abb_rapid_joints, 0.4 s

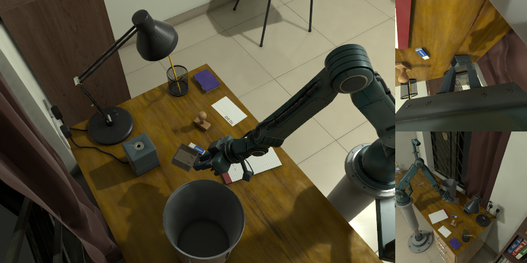R joints -13 36 125 8 -24 28, 515 84 148, 70 3 -72, 16 97 20, 27. Camera 407 550 1064, 13 -53 -84, -98 -22 -1
MoveAbsJ [-13.4,36.1,124.7,8.2,-24.4,27.7], vmax, fine, tool0;
g_MoveTo 26.8;

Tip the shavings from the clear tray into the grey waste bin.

MoveAbsJ [-14.7,26.3,134.7,3.9,-40.9,32.0], vmax, fine, tool0;
g_MoveTo 0.3;
